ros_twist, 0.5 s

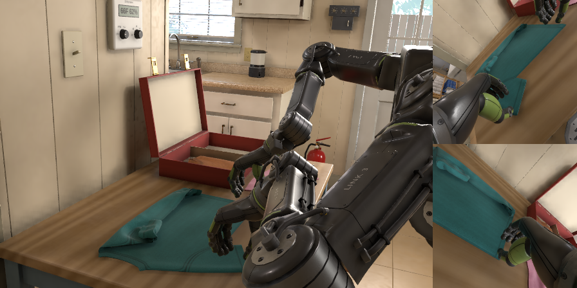R 420 -135 40, 3 0 -100, 100 -1 3, 22, tips 15 30 123, 21 67 125, 4 68 125, -13 69 122, -28 71 110. L 346 137 36, 3 -1 -100, -97 26 -3, 28, tips 15 -25 124, 21 -69 125, 4 -68 125, -12 -69 121, -28 -71 109. Base. Camera 125 838 461, 35 -89 -27, -92 -38 4

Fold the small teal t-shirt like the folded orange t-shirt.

right_twist: {linear: {x: 0.000, y: 0.001, z: -0.021}, angular: {x: 0.00, y: 0.00, z: 0.00}}
right_gripper: {position: 0.028}
right_thumb: {thumb_x: 0.000, thumb_y: 0.000, thumb_z: 0.000}
right_index: {index_x: 0.000, index_y: -0.002, index_z: 0.000}
right_middle: {middle_x: 0.000, middle_y: -0.003, middle_z: 0.000}
right_ring: {ring_x: 0.000, ring_y: 0.000, ring_z: 0.000}
right_little: {little_x: 0.000, little_y: 0.000, little_z: 0.000}
left_twist: {linear: {x: 0.000, y: -0.001, z: -0.017}, angular: {x: 0.00, y: 0.00, z: 0.00}}
left_gripper: {position: 0.028}
left_thumb: {thumb_x: 0.000, thumb_y: 0.000, thumb_z: 0.000}
left_index: {index_x: 0.000, index_y: 0.000, index_z: 0.000}
left_middle: {middle_x: 0.000, middle_y: 0.000, middle_z: 0.000}
left_ring: {ring_x: 0.000, ring_y: 0.000, ring_z: 0.000}
left_little: {little_x: 0.000, little_y: 0.000, little_z: 0.000}
cmd_vel: {linear: {x: 0.000, y: 0.000}, angular: {z: 0.000}}
